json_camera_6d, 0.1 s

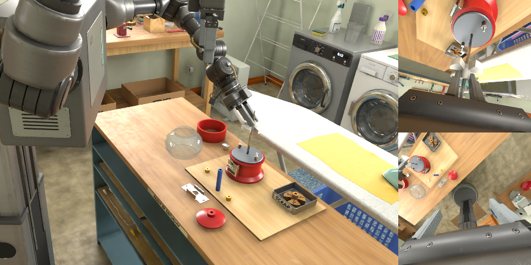R 15 -183 841, -8 87 49, 7 49 -87, 110. L 184 -39 1339, 55 84 5, 51 -38 77, 20. Base. Camera 828, 8 -87 -49
{"right": {"position": [0.015, -0.183, 0.841], "rotation": [0.994, 0.036, 0.105, 0.073, 0.492, -0.867], "gripper": 0.110}, "left": {"position": [0.184, -0.039, 1.339], "rotation": [-0.665, 0.397, 0.633, 0.508, -0.380, 0.773], "gripper": 0.020}, "base": [0.000, 0.000, 0.000]}

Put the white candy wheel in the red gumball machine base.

{"right": {"position": [0.015, -0.183, 0.841], "rotation": [0.994, 0.037, 0.105, 0.073, 0.492, -0.867], "gripper": 0.110}, "left": {"position": [0.181, 0.000, 1.361], "rotation": [-0.664, 0.398, 0.633, 0.508, -0.382, 0.772], "gripper": 0.016}, "base": [0.000, 0.000, 0.000]}
